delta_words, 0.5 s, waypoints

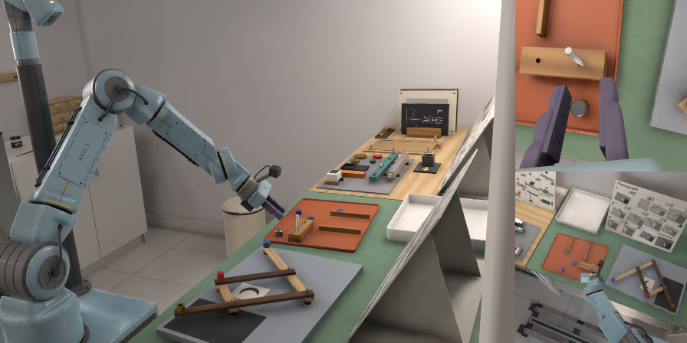R 21 475 1200, 71 69 -12, -17 1 -99, 27. Base. Camera 559, -2 28 96, 100 7 0

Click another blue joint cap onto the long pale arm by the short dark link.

R right 68 down 34 away 116 ccw 6 tipright 5 B500500500
